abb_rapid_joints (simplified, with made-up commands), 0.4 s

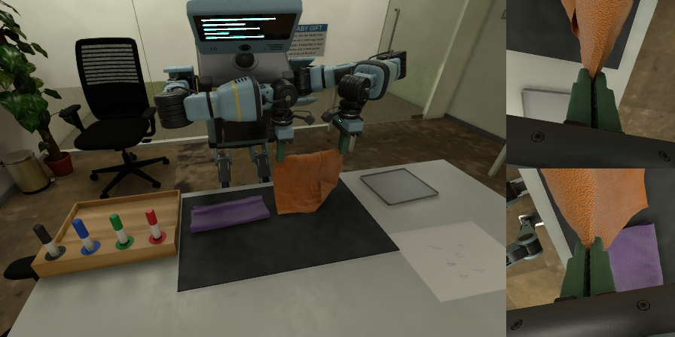R joints 130 4 -85 93 97 -95 3, 437 62 921, 1 0 -100, 100 -4 1, 3. L joints 152 60 -111 121 104 -87 147, 435 280 922, 0 0 -100, -100 2 0, 3. Torso joints 324. Base. Camera 1128 -147 1351, -82 14 -55, 18 98 -2
T_ROB_R: MoveAbsJ [129.7,3.6,-85.3,93.5,97.1,-94.9,2.7], v10, fine, tool0;
T_ROB_R: g_MoveTo 2.5;
T_ROB_L: MoveAbsJ [151.9,59.9,-111.1,121.5,104.4,-86.8,147.2], v10, fine, tool0;
T_ROB_L: g_MoveTo 2.5;
Set_torso [324.0];
Set_base [0.0,0.0,0.0];

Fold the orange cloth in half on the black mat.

T_ROB_R: MoveAbsJ [138.4,2.8,-79.2,92.1,106.5,-100.5,3.2], v300, fine, tool0;
T_ROB_R: g_MoveTo 5.3;
T_ROB_L: MoveAbsJ [157.4,60.7,-100.7,120.6,114.6,-98.8,150.7], v300, fine, tool0;
T_ROB_L: g_MoveTo 5.4;
Set_base [0.2,0.0,0.0];
